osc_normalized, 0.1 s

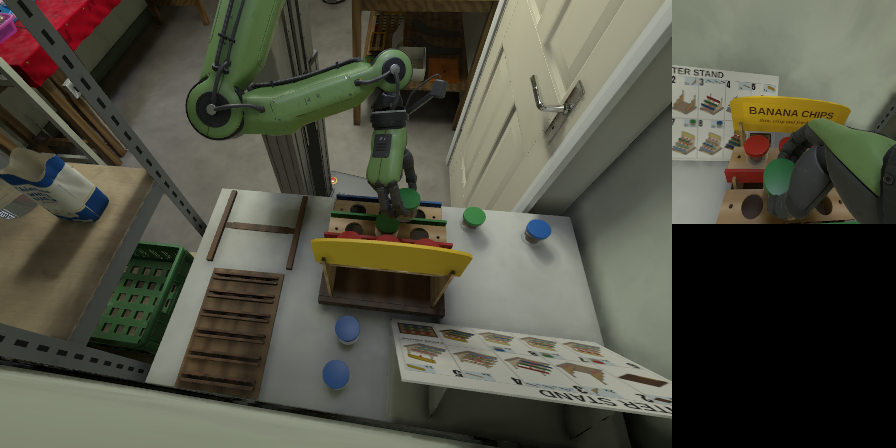R 321 -398 228, 41 -4 -91, -17 -98 -3, 45, tips 15 16 124, 24 75 125, 6 76 125, -10 43 56. Base. Camera 336 -775 741, -21 48 -85, 95 31 -6

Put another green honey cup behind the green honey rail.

[-0.110, -0.023, -0.005, -0.013, 0.024, -0.077, 0.38, 0.000, 0.000, 0.000, 0.000, 0.000, 0.000, 0.000, 0.000, 0.000, 0.000, 0.000, 0.000, 0.000, 0.000, 0.000]
